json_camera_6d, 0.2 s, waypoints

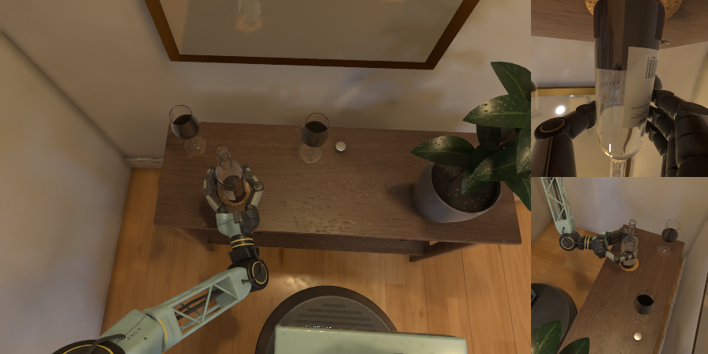R -95 -5 1022, -18 -92 36, -98 18 -4, 62, tips 0 -40 175, 30 45 178, 0 45 178, -30 45 178. Camera 1858, -2 -33 -94
{"arm": {"position": [-0.095, -0.005, 1.022], "rotation": [0.025, 0.358, 0.933, -0.983, 0.176, -0.041], "gripper": 0.062, "thumb": [0.000, -0.040, 0.175], "index": [0.030, 0.045, 0.178], "middle": [0.000, 0.045, 0.178], "ring": [-0.030, 0.045, 0.178]}}

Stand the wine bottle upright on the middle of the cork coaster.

{"arm": {"position": [-0.096, -0.005, 1.023], "rotation": [0.025, 0.360, 0.933, -0.984, 0.176, -0.042], "gripper": 0.048, "thumb": [0.000, -0.012, 0.168], "index": [0.030, 0.029, 0.175], "middle": [0.000, 0.029, 0.175], "ring": [-0.030, 0.028, 0.175]}}
